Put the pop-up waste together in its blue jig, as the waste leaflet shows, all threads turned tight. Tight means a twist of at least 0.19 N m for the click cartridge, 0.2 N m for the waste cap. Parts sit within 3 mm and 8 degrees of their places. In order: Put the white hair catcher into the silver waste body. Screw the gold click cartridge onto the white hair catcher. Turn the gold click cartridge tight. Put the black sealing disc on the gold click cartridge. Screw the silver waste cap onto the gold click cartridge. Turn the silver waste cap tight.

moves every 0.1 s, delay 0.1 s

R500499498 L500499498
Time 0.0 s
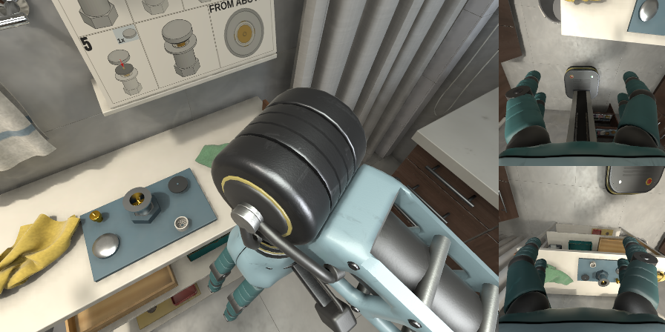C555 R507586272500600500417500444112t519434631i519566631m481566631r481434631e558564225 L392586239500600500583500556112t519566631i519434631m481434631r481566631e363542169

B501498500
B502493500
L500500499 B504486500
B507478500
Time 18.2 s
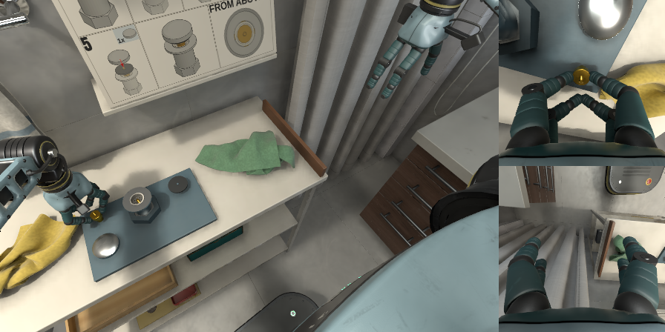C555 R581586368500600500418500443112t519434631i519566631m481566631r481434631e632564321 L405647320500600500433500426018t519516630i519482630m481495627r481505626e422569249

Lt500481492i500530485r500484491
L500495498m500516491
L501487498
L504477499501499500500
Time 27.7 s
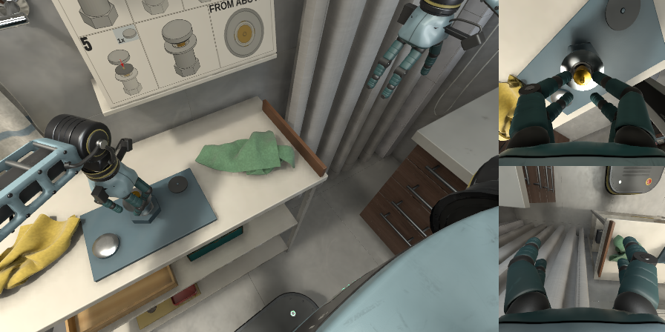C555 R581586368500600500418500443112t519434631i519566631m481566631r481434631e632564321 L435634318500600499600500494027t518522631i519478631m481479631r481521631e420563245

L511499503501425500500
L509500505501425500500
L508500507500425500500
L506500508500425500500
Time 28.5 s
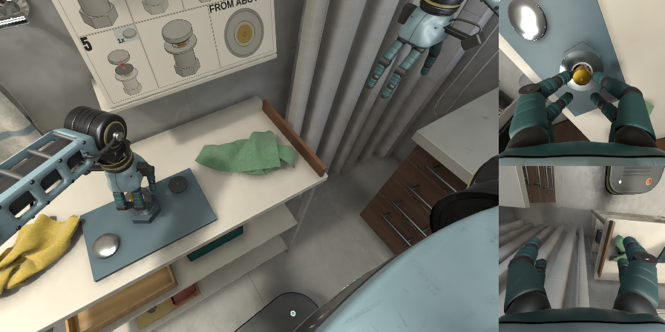C555 R581586368500600500418500443112t519434631i519566631m481566631r481434631e632564321 L440634324500600500489500599027t518522631i519478631m481478631r481521631e422563250

L494500509500425500500
L492500507500425500500
L490500505500425500500
L489499503501425500500
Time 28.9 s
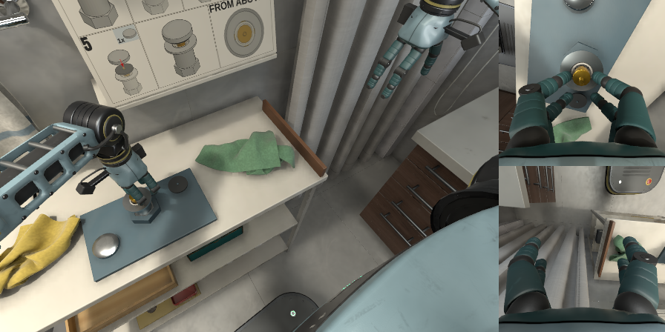C555 R581586368500600500418500443112t519434631i519566631m481566631r481434631e632564321 L438634327500600500417500556027t518522631i519478631m481478631r481521631e424563253

L489499501501425500500
L488499499501425500500t500501500
L488499496500425500500
L489499493500425500500
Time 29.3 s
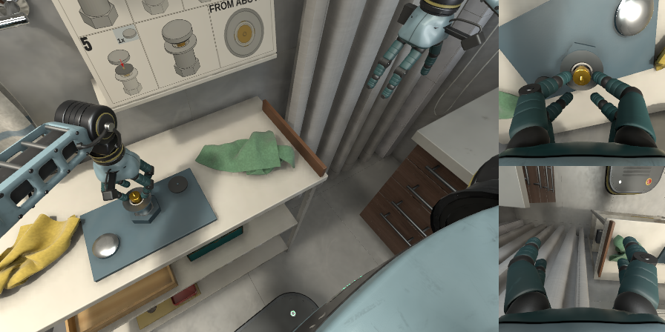C555 R581586368500600500418500443112t519434631i519566631m481566631r481434631e632564321 L434634327500600500404500473027t518522631i519478631m481478631r481521631e424563253

L491500492500430500500t500496500i500504500m500505500r500496500e496496495
L494500493500449500500
L496500495500470500500t500496500m500505500r500496500
L498499497500486500500t500496500i500499500m500504500r500496500
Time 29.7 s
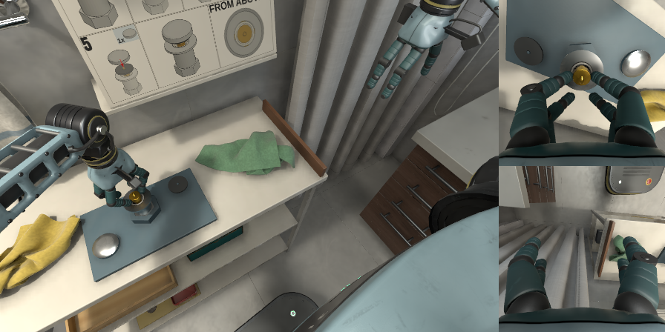C555 R581586368500600500418500443112t519434631i519566631m481566631r481434631e632564321 L432634325500600500446500416022t518519631i519480631m481482631r481519631e423562251

L500499499500499500500t500495499i500507498m500507498r500493498
L503499502500524500500t500486494i500522491m500520491r500480491
L506500505500550500500t500478489i500534482m500530482r500470483
L509500505500567500500i500534481
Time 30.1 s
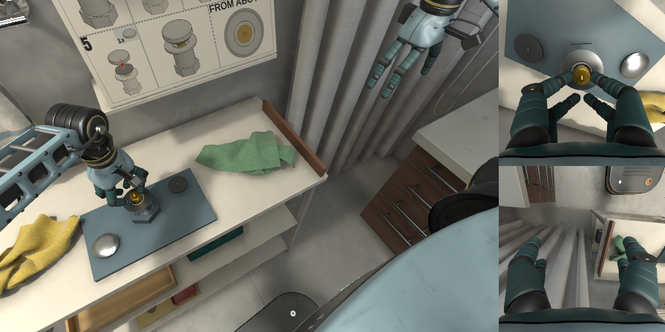C555 R581586368500600500418500443112t519434631i519566631m481566631r481434631e632564322 L432634326500600500440500420019t518517630i519482630m481494627r481507627e423562251

L511499504500574500500t500478490i500534482m500521487r500480488
L512499501500576500500t500479491i500532483m500519489r500481489
L512499499500577500500t500480491i500532484
L512499496500577500500i500531484m500518489r500482490
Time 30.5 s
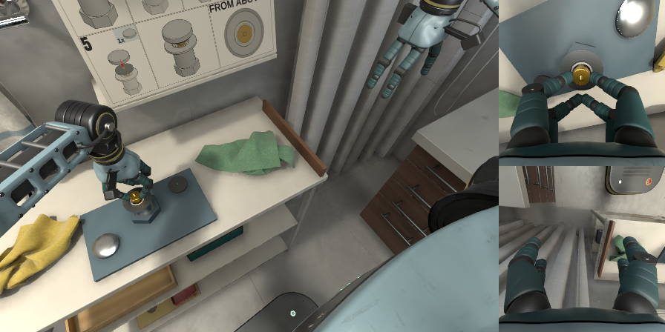C555 R581586368500600500418500443112t519434631i519566631m481566631r481434631e632564322 L435634328500600500400500492018t518516630i519482630m481495627r481506626e424563253

L511499494500576500500t500481492i500530485m500518490
L509500492500576500500m500517490r500484491e498499497
L508500490500576500500t500482492i500529486e497497496
L506499488500577500500m500516491
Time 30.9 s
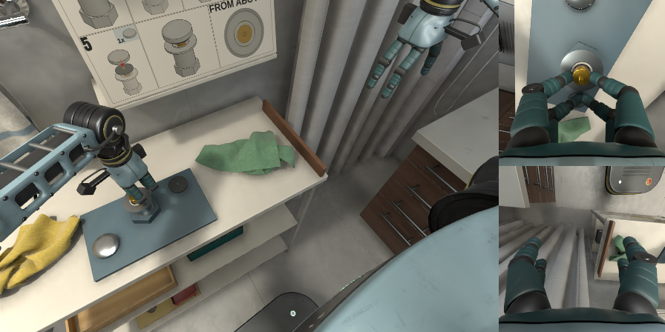C555 R581586368500600500418500443112t519434631i519566631m481566631r481434631e632564322 L439634326500600500430500572018t518516630i519482630m481495627r481506627e424564252

L503499487500577500500t500483493i500528487r500485492
L500499486500577500500
L498500487500576500500
L495500487500576500500i500527487m500515492r500486492
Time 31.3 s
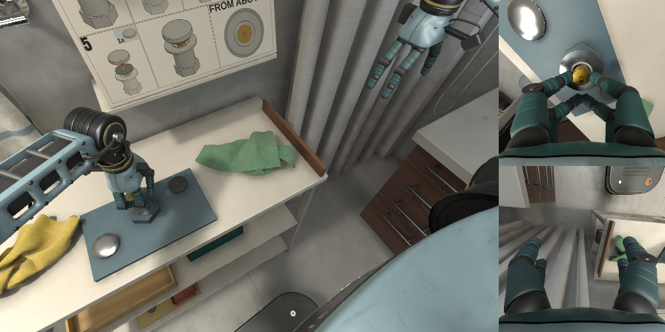C555 R581586368500600500418500443112t519434631i519566631m481566631r481434631e632564322 L440634322500600500512500599018t518516630i519482631m481495627r481506627e422563250

L493500489500576500500m500514492
L491500490500577500500t500484493
L489500493500577500500i500527488r500486493e497498495
L488500495500577500500
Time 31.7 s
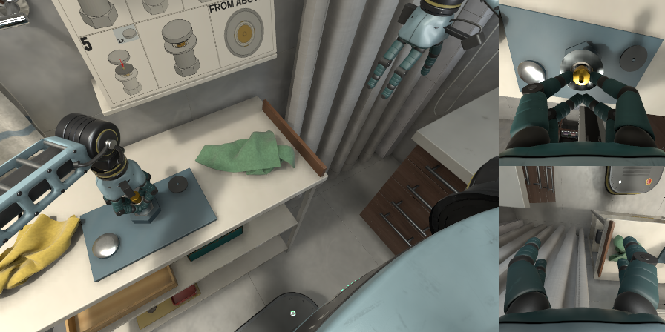C555 R581586368500600500418500443112t519434631i519566631m481566631r481434631e632564322 L438634319500600500584500554018t518516630i519482630m481495627r481506627e420564246

L487500498500576500500
L488500500500576500500
L488500503500576500500
L490500505500577500500
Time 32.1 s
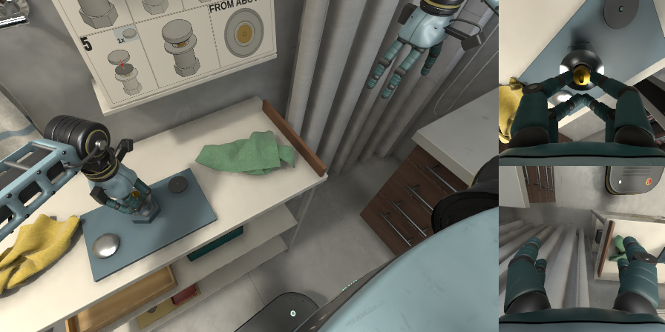C555 R581586368500600500418500443112t519434631i519566631m481566631r481434631e632563321 L434634319500600500595500469018t518517630i519482631m481495627r481506627e420563245

L491500507500577500500
L494500509500577500500
L496500509500571500500
L498500506500550500500
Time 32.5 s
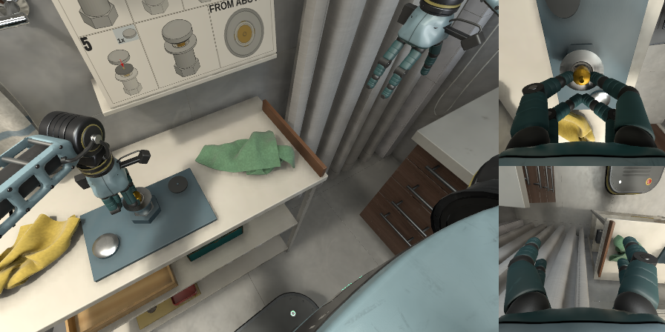C555 R581586368500600500418500443112t519434631i519566631m481566631r481434631e632563321 L431634321500600499536499407018t518517630i519482631m481495627r481506627e420564247

L499499503
hold
hold
hold
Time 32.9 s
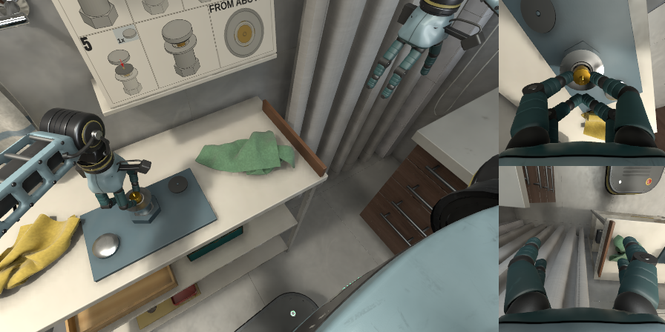C555 R581586368500600500418500443112t519434631i519566631m481566631r481434631e632563321 L431634323500600499504499400018t518517630i519482631m481495627r481506627e421565248

Lt500484494i500526488m500513493r500487493
L500499499501501500500t500492498i500513496m500507497r500494497
Lt500501500i500499500m500499500r500501500
L500500499501500500500t500502500i500497500m500498500r500502500
L500500498500498500500t500504500i500496500m500496500r500504500
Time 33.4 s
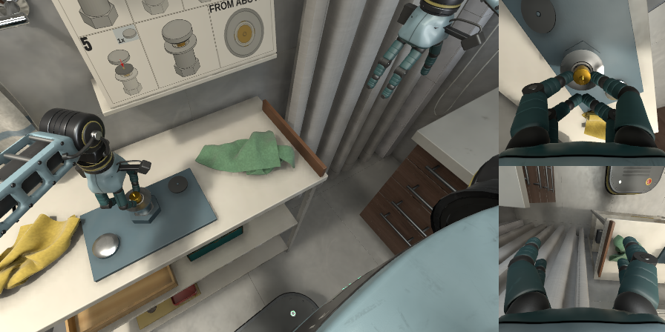C555 R581586368500600500418500443112t519434631i519566631m481566631r481434631e632563321 L431634323500600500503500400021t518519631i519481631m481494628r481507628e421564248

L500500498500496500500
L500500497500491500500i500499500
L501499494500472500500t500499500m500492502r500508502
L502499491500450500500t500499500m500490503r500509503e497496495
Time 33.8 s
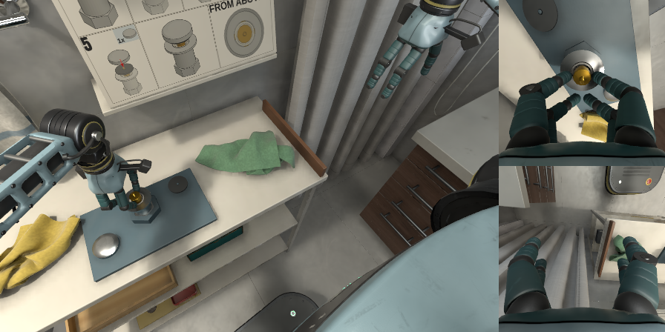C555 R581586368500600500418500443112t519434631i519566631m481566631r481434631e632563321 L431634323500600500510500401027t518522631i519478631m481490628r481511628e421565248

L504499489500434500500t501500500m500490503r500509503e497495496
L506500489500428500500t500501500m500493502r500506502
L508500490500426500500r500504501
L510500492501425500500
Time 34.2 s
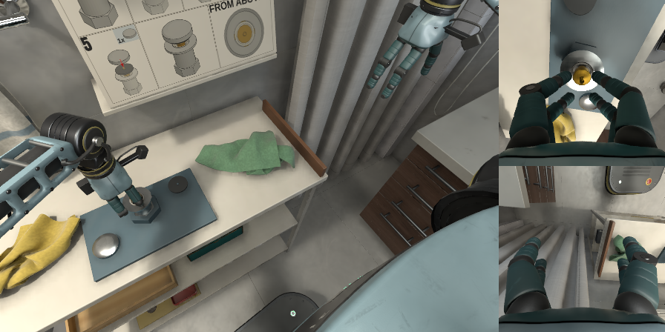C555 R581586368500600500418500443112t519434631i519566631m481566631r481434631e632563321 L433634320500600500574500433027t519521631i519478631m481480631r481520631e420563246

L511499495501425500500m500498500
L512499498500424500500
L511500500500425500500r500501500
L511500502500425500500e504499507
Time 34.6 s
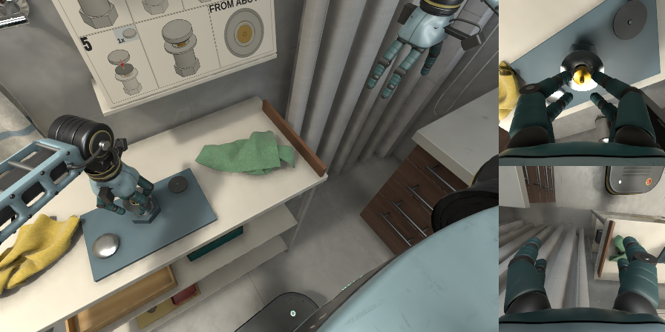C555 R581586368500600500418500443112t519434631i519566631m481566631r481434631e632563321 L436634318500600500599500513027t518522631i519478631m481478631r481521631e420563245

L510500505500425500500e505498508
L509499507501425500500e506498510
L506499509501425500500
L504499509501425500500
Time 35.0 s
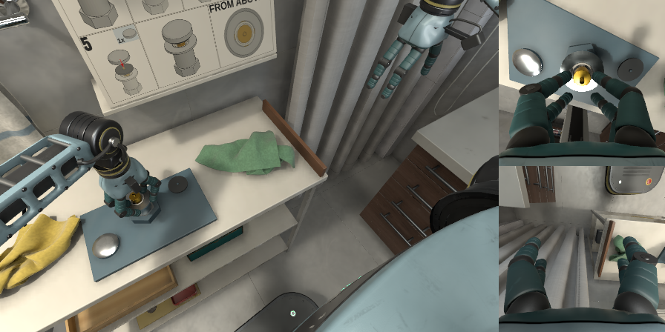C555 R581586368500600500418500443112t519434631i519566631m481566631r481434631e632564321 L440634321500600499554501584027t518522631i519478631m481478631r481522631e421563248

L501500510500424500500
L500499510500425500500
L497499510500425500500
L495500509501425500500
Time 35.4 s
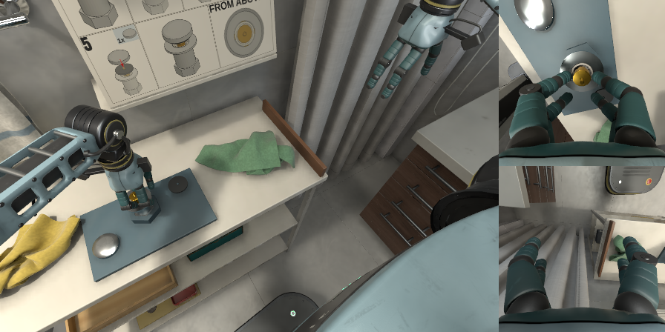C555 R581586368500600500418500443112t519434631i519566631m481566631r481434631e632564321 L440634324500600499470501595027t518522631i519478631m481478631r481522631e423564251

L492500508501425500500e504499505
L490500506501425500500e504497506
L489499504500425500500e503499504
L489499501500425500500e501500501
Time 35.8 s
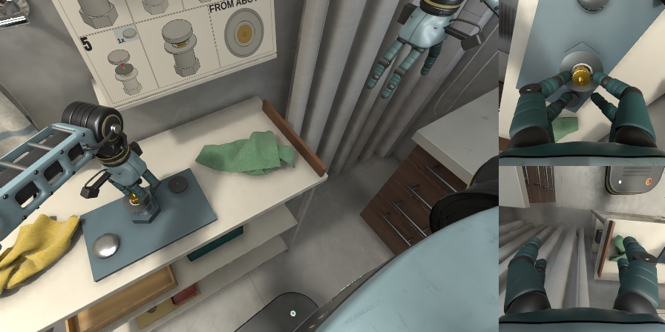C555 R581586368500600500418500443112t519434631i519566631m481566631r481434631e632564321 L437634327500600500408500539027t518522631i519478631m481478631r481522631e424564253

L488500498500425500500e499500498
L488499496500425500500
L489499493500425500500
L491499492500428500500t500495500i500505500m500505500r500495500
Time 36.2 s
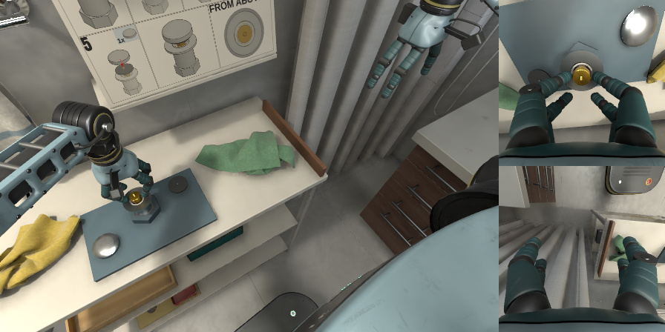C555 R581586368500600500418500443112t519434631i519566631m481566631r481434631e632564321 L433634327500600500411500455027t518522631i519478631m481478631r481522631e424563253

L494500493500447500500
L496500495500469500500
L498500497500485500500t500501500i500499500m500505500r500495500
L500500498500497500500t500491497i500514495m500513496r500487496
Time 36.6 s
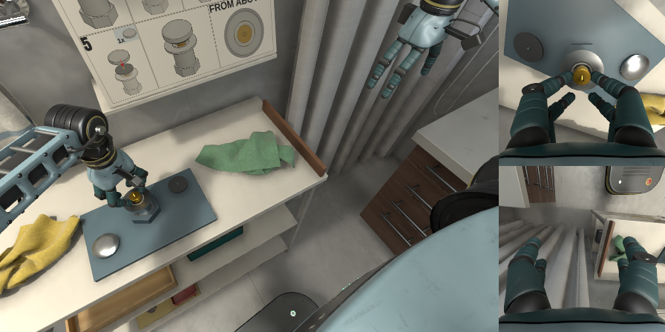C555 R581586368500600500418500443112t519434631i519566631m481566631r481434631e632564321 L431634325500600500450500414022t518519631i519481631m481482631r481518631e423563251

L502500501500522500500t500482492i500528487m500525488r500475488
L505499504501547500500t500481492i500529486m500524487r500476487
L508499505500566500500t500488496i500519492m500507496r500493496
L511499504500574500500t500490496m500505497r500495497
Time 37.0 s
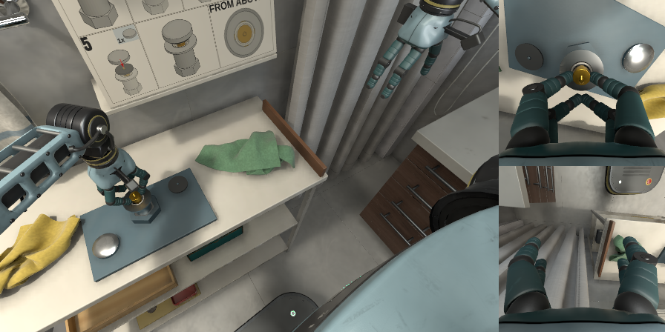C555 R581586368500600500418500443112t519434631i519566631m481566631r481434631e632564321 L432634326500600500427500431018t518517630i519482631m481495627r481505627e423563251

L512499502500576500500t500488495i500521491m500507496r500493496
L512499500500576500500t500486495i500524490m500510495r500490495
L512499497500576500500t500484493i500526487m500512493r500488493
L511499494500577500500t500482492i500529485m500515491r500485491e500498500
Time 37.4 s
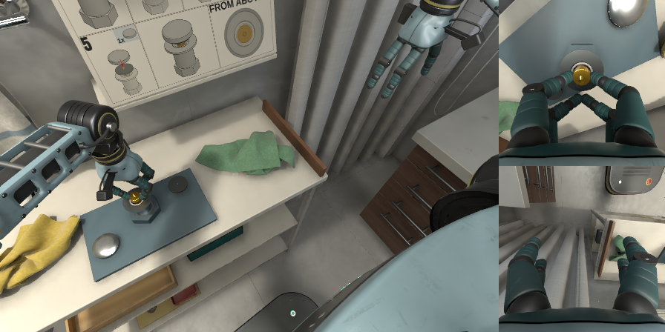C555 R581586368500600500418500443112t519434631i519566631m481566631r481434631e632564321 L436634328500600500401500511019t518517630i519482631m481494627r481506627e425564253

L510499492500577500500t500481491i500530484m500516490r500484490e498498497
L508499490500577500500e497498496
L506499488500576500500i500531483m500517490r500484490e496499495
L503499487500576500500t501480492i500532483r500483490e495498493
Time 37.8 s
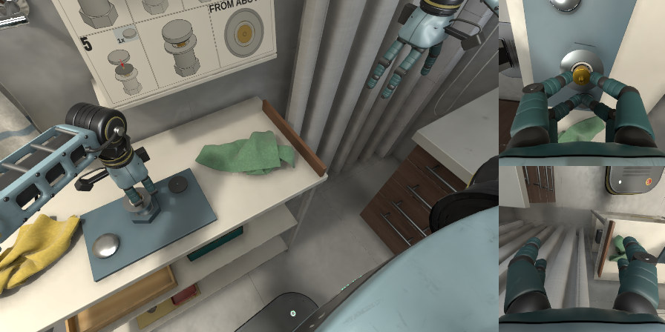C555 R581586368500600500418500443112t519434631i519566631m481566631r481434631e632564321 L440634326500600500446500584018t518516630i519482631m481495626r481505626e424564252

L500499486500576500500
L498500486500577500500
L495500487500577500500
L493500489499577500500
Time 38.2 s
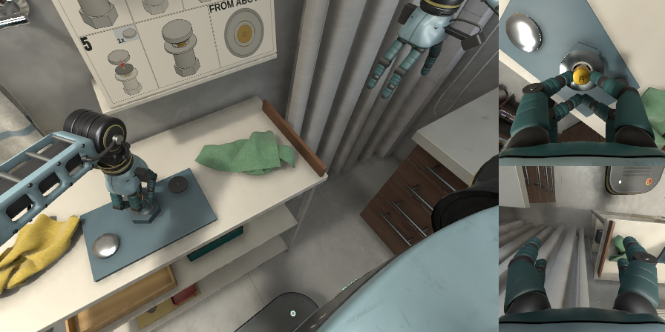C555 R581586368500600500418500443112t519434631i519566631m481566631r481434631e632563321 L440634321500600500531500595018t519516630i519482631m481495626r481505626e422563249

L491500491499576500500t500481492i500530484m500516491r500484491
L489500493500576500500
L488500495500576500500
L487500497500577500500t499482492m500515491r500485491
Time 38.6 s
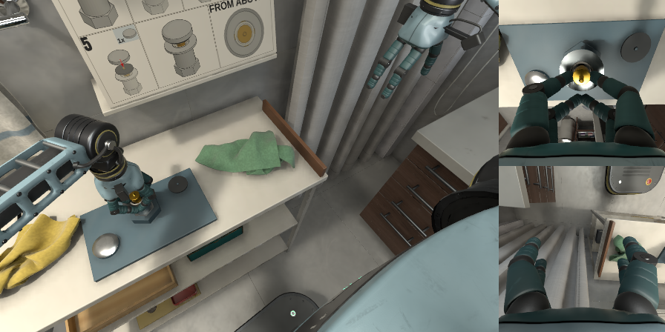C555 R581586368500600500418500443112t519434631i519566631m481566631r481434631e632563321 L437635319500600500593500536018t519517630i519482631m481495626r481505626e420563246

L487500500500577500500
L488500503500577500500
L490500505500577500500
L491500507500577500500
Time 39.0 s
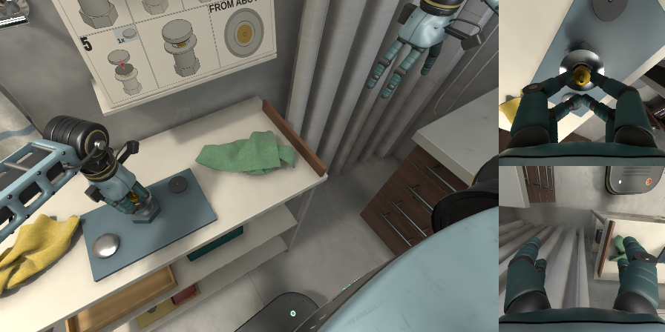C555 R581586368500600500418500443112t519434631i519566631m481566631r481434631e632563321 L433635319500600500587500450018t518517630i519482631m481495626r481505626e420564245

L493499509500577500500e505498509
L495499510500572500500
L498499507500552500500
hold
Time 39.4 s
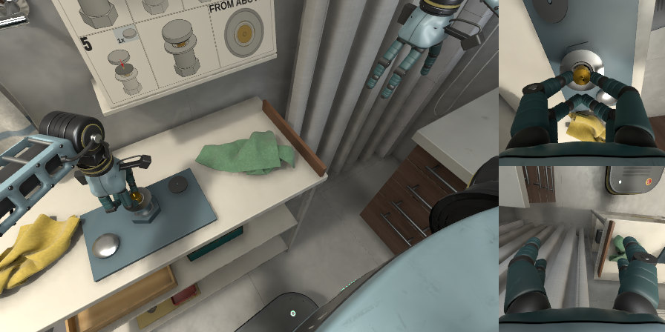C555 R581586368500600500418500443112t519434631i519566631m481566631r481434631e632564321 L431635322500600500519500402018t518517630i519482631m481495626r481505626e421564247

hold
L500499499501503500500t501484494i500526488m500512494r500488494
Lt501491497i500518493m500503499r500497499
Lt500493498i500514495m500500501r500501500
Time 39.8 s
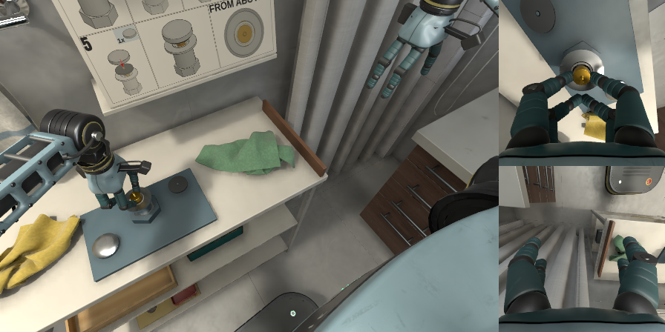C555 R581586368500600500418500443112t519434631i519566631m481566631r481434631e632564322 L431635323500600500504500400018t518517630i519482631m481494627r481505627e421564248

hold
Lt500496499i500507498r500499500
L500500499499501500500t500499500i500501500m500501499
Lt500502500i500498500m500499499r500501500
L500500499500499500500t500504500i500496500m500496500r500503500
L500500498500497500500
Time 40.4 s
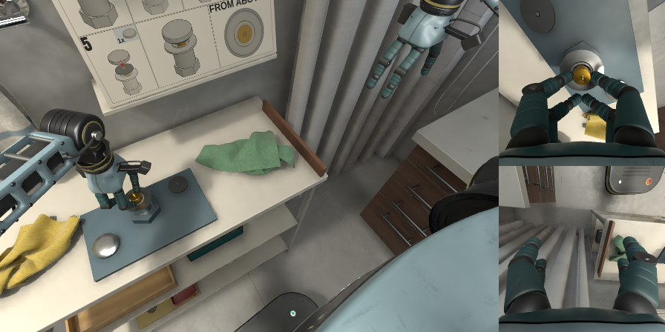C555 R581586368500600500418500443112t519434631i519566631m481566631r481434631e632564321 L431635323500600500503500400022t518519631i519481631m481493627r481507628e421564248

L500500498500495500500
L500499495500482500500t500499500i500500499m500494501r500506501
L501499492500460500500i500501500m500495501
L503499490500441500500t500499500m500495501r500505501
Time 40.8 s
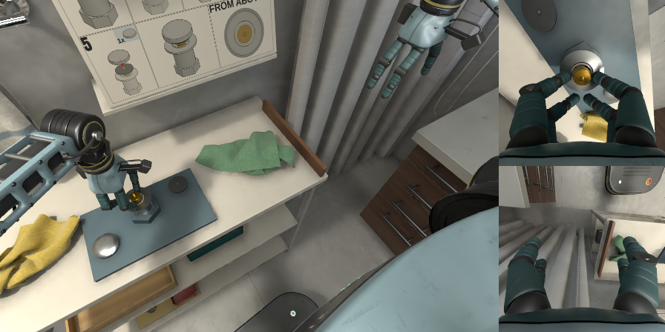C555 R581586368500600500418500443112t519434631i519566631m481566631r481434631e632564321 L431635323500600499510499401027t518522631i519478631m481489628r481511628e421564248

L505499489500430500500t500501500i500500501m500495502r500506502
L507499490500427500500m500494502r500506502
L509499491500425500500i500499500m500495502r500505502
L510499494500425500500m500496501r500504501
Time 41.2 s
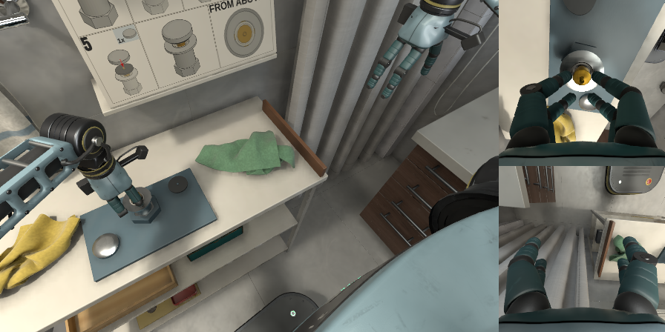C555 R581586368500600500418500443112t519434631i519566631m481566631r481434631e632564321 L433634320500600499574499433027t518521631i519478631m481482630r481518630e420564246

L512499496500425500500e501497502
L512500498500425500500e502495504
L512500501500425500500e504497507
L510500503500425500500
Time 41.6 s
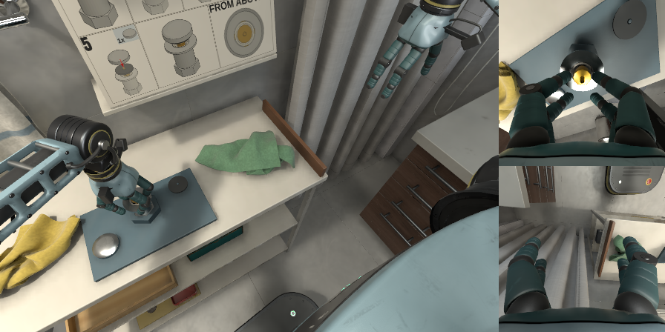C555 R581586368500600500418500443112t519434631i519566631m481566631r481434631e632564321 L436634318500600499599500513028t518522631i519478631m481479631r481521631e420563245

L509499506500425500500
L507500507500424500500
L506499509501425500500
L503499510501425500500
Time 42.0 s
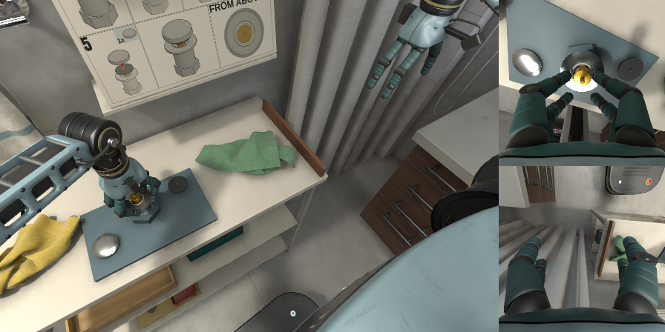C555 R581586368500600500418500443112t519434631i519566631m481566631r481434631e632563321 L439634320501600499554500584028t518522631i519478631m481479631r481522631e421563248

L500499511500425500500
L498500510500425500500
L496500509500425500500e507499511
L494500508500425500500
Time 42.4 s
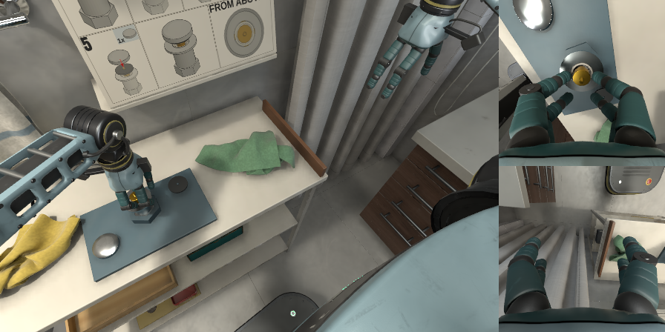C555 R581586368500600500418500443112t519434631i519566631m481566631r481434631e632563321 L440634324501600500471500596028t518522631i519478631m481479631r481522631e423564251

L491499507500425500500
L490499505500425500500
L488499503500425501500
L488499500500425501500
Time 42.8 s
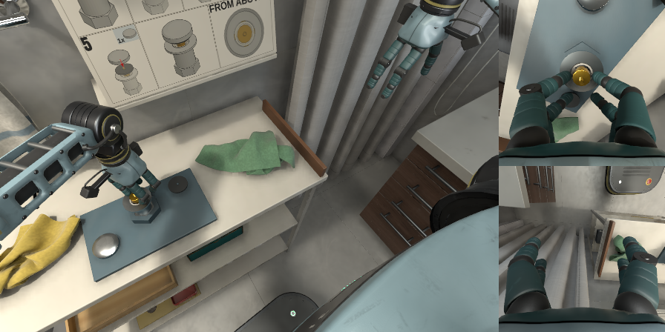C555 R581586368500600500418500443112t519434631i519566631m481566631r481434631e632564321 L437634327500600500408500539028t518522631i519478631m481479631r481522631e425563253

L488499497501425501500
L489499495501425500500
L490500492501425500500
L492500492500437500500t500495500i500505500m500504500r500496500e497496496
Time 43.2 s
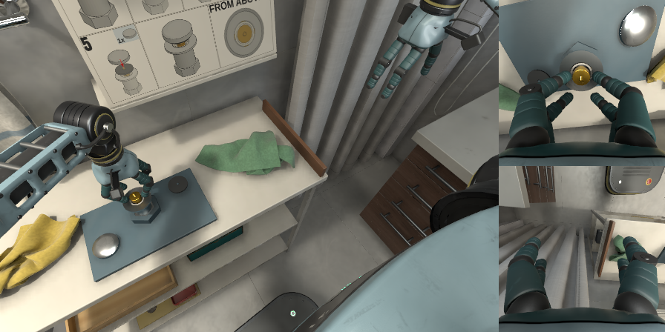C555 R581586368500600500418500443112t519434631i519566631m481566631r481434631e632564321 L433634327499600500411499455028t518522631i519478631m481479631r481522631e424563252

L495500494500458500500
L497499496500478500500t500495500i500505500m500504500
L499499498500490500500t501500500i500500499m500504500r500496500
L501500500500508500500t500499500i500502499m500500501r500501500
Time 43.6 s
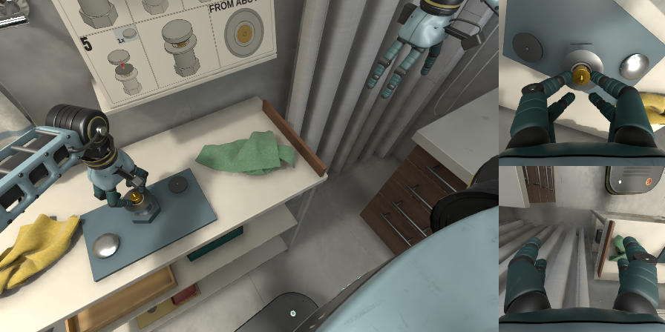C555 R581586368500600500418500443112t519434631i519566631m481566631r481434631e632564321 L431634325499600500449499414022t518518631i519480632m481482631r481518631e423562251

L504500503500535500500t500490496i500517494m500513495r500487495
L507500505500558500500t500480491i500530486m500526487r500475487
L510499505500571500500t500475487i500537479m500532480r500468481
L511499503500575500500t500477488i500535480m500521486r500479487
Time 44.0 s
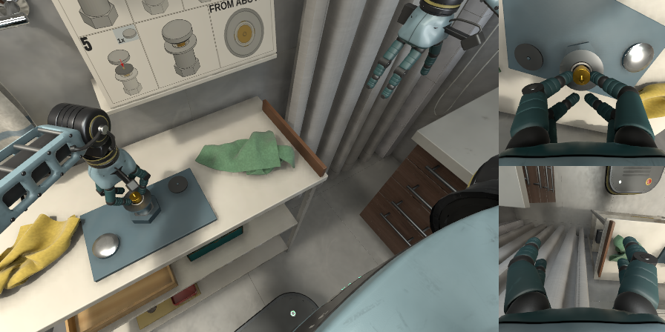C555 R581586368500600500418500443112t519434631i519566631m481566631r481434631e632564321 L432635326499600500427499432019t519517630i519482631m481494627r481507627e424563252

L512499500500576500500t500478489i500534481m500519488r500481489
L512499497500576500500t500479490i500533482m500518489r500482490
L512499495500576500500t500479491i500533483m500517490
L511499493500577500500r500483490
